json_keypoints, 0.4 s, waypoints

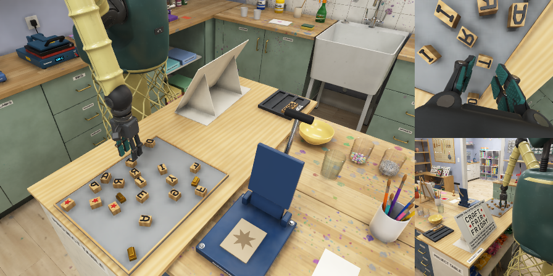R 506 -521 67, 0 0 -100, -98 -18 0, 46. Base. Camera 1212 -1014 770, -46 64 -62, 81 58 0
{"arm": {"points": [506.9, -521.0, 187.3, 538.9, -515.0, 67.2, 474.0, -526.6, 67.4]}, "base": [0.0, 0.0, 0.000]}

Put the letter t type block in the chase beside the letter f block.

{"arm": {"points": [507.6, -523.4, 185.4, 539.6, -517.7, 65.2, 474.7, -529.4, 65.5]}, "base": [0.2, 0.0, 0.000]}
